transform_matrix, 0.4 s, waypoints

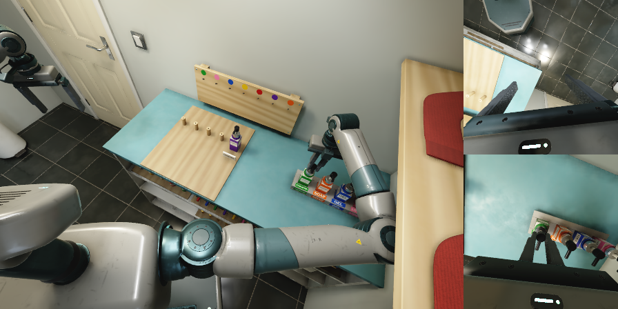R 377 -697 164, 0 0 -100, -40 -92 0, 23. L 640 288 307, 0 0 -100, 0 100 0, 128. Base. Camera -26 -279 894, 56 -9 -82, -11 -99 4
right matrix: 0.919 -0.395 0.001 0.377 -0.395 -0.919 -0.003 -0.697 0.002 0.003 -1.000 0.164; gripper: 0.023
left matrix: -1.000 -0.001 -0.002 0.640 -0.001 1.000 0.001 0.288 0.002 0.001 -1.000 0.307; gripper: 0.128
base: 0.000 0.000 0.000

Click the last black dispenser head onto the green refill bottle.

right matrix: 0.919 -0.395 0.001 0.377 -0.395 -0.919 -0.004 -0.697 0.003 0.003 -1.000 0.164; gripper: 0.064
left matrix: -1.000 -0.001 -0.001 0.640 -0.001 1.000 0.000 0.288 0.001 0.000 -1.000 0.307
